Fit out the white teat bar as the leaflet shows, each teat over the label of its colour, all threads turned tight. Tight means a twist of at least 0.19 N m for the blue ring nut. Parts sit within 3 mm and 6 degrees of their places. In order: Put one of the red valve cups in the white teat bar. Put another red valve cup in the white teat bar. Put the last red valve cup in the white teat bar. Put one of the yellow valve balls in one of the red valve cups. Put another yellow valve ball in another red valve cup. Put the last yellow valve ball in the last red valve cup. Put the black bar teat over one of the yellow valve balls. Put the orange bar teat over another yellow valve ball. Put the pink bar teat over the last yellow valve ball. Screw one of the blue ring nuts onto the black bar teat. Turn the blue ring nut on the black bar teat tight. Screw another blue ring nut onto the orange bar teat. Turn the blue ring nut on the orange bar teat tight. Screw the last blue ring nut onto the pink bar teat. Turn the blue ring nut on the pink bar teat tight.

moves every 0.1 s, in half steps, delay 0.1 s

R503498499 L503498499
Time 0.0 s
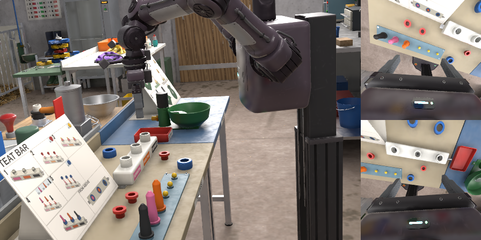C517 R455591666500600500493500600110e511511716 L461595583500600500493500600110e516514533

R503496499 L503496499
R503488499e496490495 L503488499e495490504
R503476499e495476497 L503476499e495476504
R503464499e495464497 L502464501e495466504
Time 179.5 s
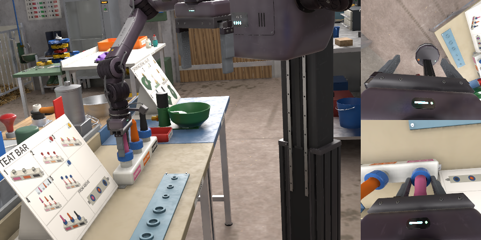C517 R438642629499600500464500407053e468520675 L507549479500600500437500577110e582468476

R505498496498606499500
R505498496498604499500
R505498496498604499500
R503498495500604500500
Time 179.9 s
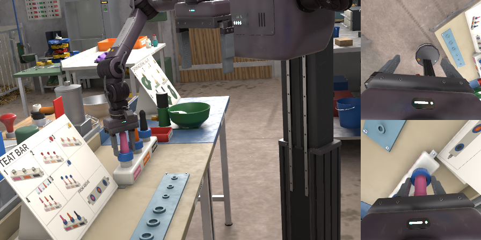C517 R438642630500600501408500461053e468521675 L507549479500600500437500577110e582468476

R503498495500606500500
R503498495498606499500
R503498495497604501500
R503498495499606502500
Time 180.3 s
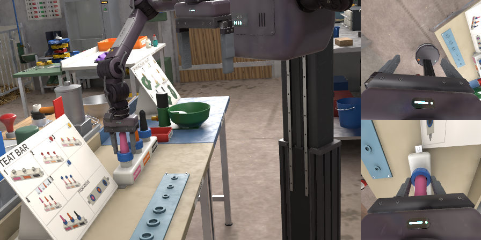C517 R438642630500600501404500530053e467521675 L507549479500600500437500577110e582468476

R500498496500606500500
R500498496499604502500
R500498496499604502500
R500498496499606502500
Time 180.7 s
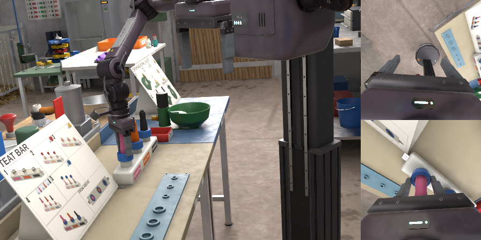C517 R438642629501600500455500589053e468521675 L507549479500600500437500577110e582468476

R499498497499602502500
R499498497499570502500
hold
hold
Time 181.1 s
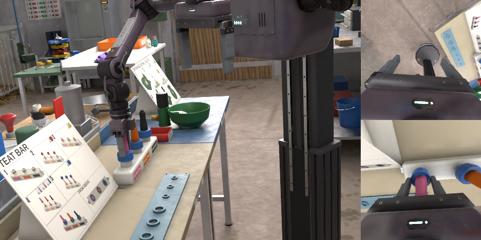C517 R438643629501600500522500598053e468521675 L507549479500600500437500577110e582468476

R501498498500500500500
hold
hold
R501498498499500502510
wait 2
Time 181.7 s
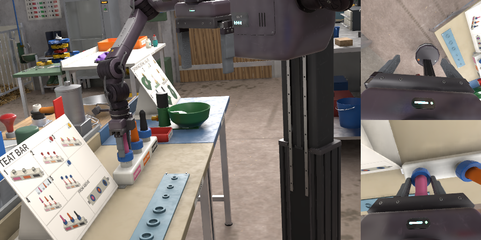C517 R438643629500600500524500597053e468521675 L507549479500600500437500577110e582468476

hold
hold
hold
R503498502500498500500
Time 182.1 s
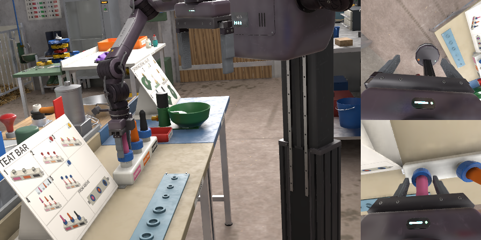C517 R438643629500600499524501597063e468521675 L507549479500600500437500577110e582468476

R502498501500478500500
R503498499500450500500
R503498499500422500500
R503498499502402501500
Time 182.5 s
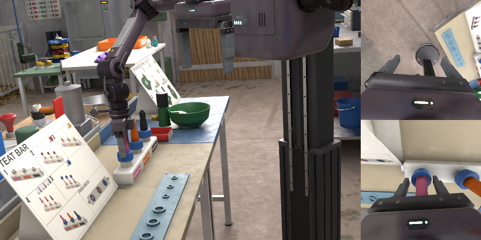C517 R438643629501600499489501599063e468521675 L507549479500600500437500577110e582468476

R503496499502392501500
R503496499500390500500
R502496501500390500500
R503498502499390502500
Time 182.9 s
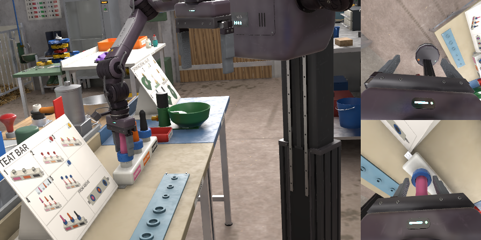C517 R438642629500600500426500567063e468521675 L507549479500600500437500577110e582468476

R503498502499390502500
R503498499500390500500
R503498499500390500500
R503498499500390500500
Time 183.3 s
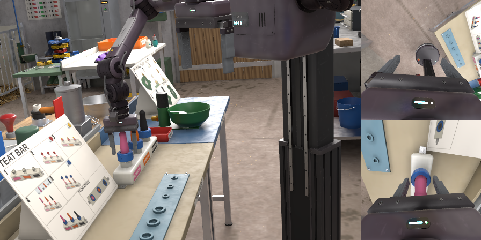C517 R438642629500600500402500479063e468521675 L507549479500600500437500577110e582468476

R503498499500390500500
R503498499500390500500
R503498499499390502500
R503498499499390502500
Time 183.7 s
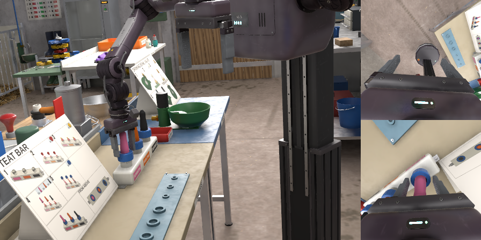C517 R438642629500600500450500413063e468521675 L507549479500600500437500577110e582468476

R503498499500390500500
R503498499500390500500
R503498499499390502500
R502498501499390502500
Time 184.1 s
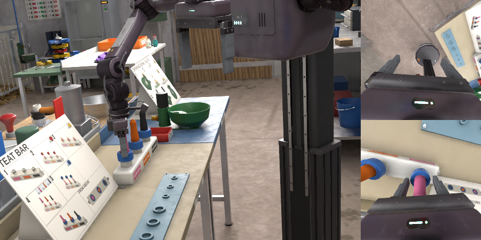C517 R438642629500600500521500402063e468521675 L507549479500600500437500577110e582468476

R502498501500390500500
R503498499500392500500
R503498499500410500500
R503498499500434500500
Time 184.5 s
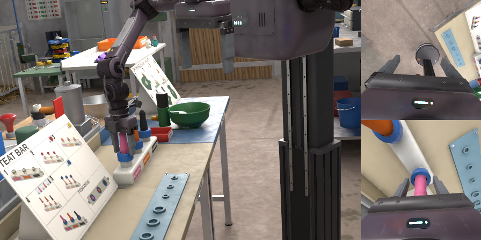C517 R438642629500600500586500448063e468521675 L507549479500600500437500577110e582468476

R503498499500464500500
R503498499499488502500
hold
R503498502500500500500
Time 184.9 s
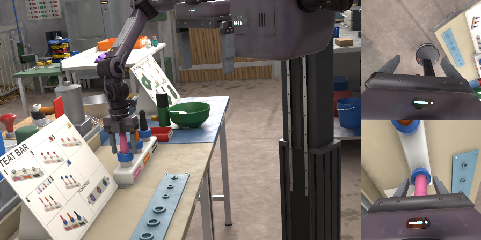C517 R438642629500600500595500469063e468521675 L507549479500600500437500577110e582468476

hold
R503498499500500500481
hold
hold
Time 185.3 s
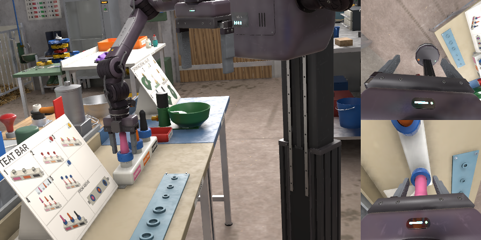C517 R438642629500600500595500470060e468521675 L507549479500600500437500577110e582468476

hold
hold
hold
R503498499502502501500
R503498499502522501500
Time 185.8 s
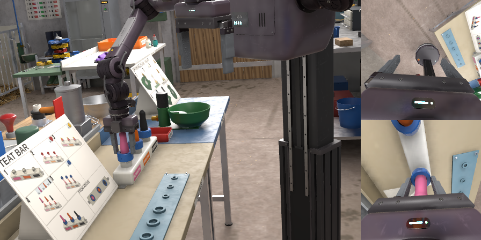C517 R438642629500600500595500470052e468521675 L507549479500600500437500577110e582468476

R503498499500550500500
R503498499499576502500
R503498499500594500500
R503498499500604500500
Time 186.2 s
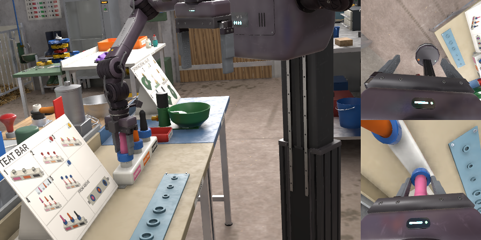C517 R438642629500600500566500425052e468521675 L507549479500600500437500577110e582468476

R503498499502606501500
R504498498500606500500
R504498498500604500500
R504498498502604501500
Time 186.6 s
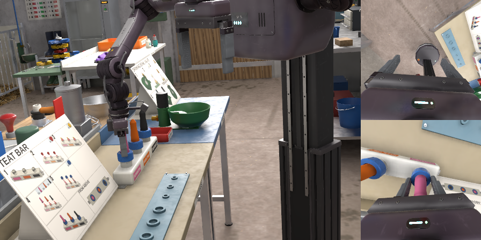C517 R438642629500600500492500400052e468521675 L507549479500600500437500577110e582468476

R504498498502606501500
R504498498500606500500
R504498498500604500500
R504498498500604500500
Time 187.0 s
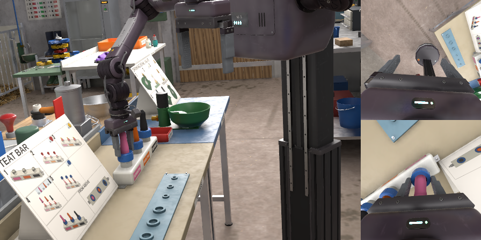C517 R438642629500600500429500429052e468521675 L507549479500600500437500577110e582468476

R504498498500606500500
R504498498500606500500
R502498497498604499500
R502498497498606499500
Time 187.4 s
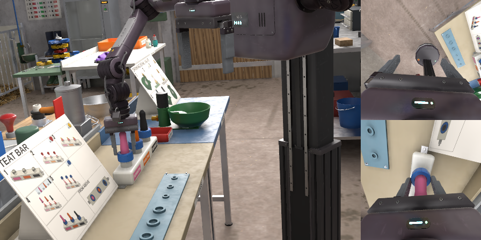C517 R438642630500600500401500511052e468521675 L507549479500600500437500577110e582468476

R502498497500606500500
R502498497500604500500
R502498497498604499500
R502498497497606501500
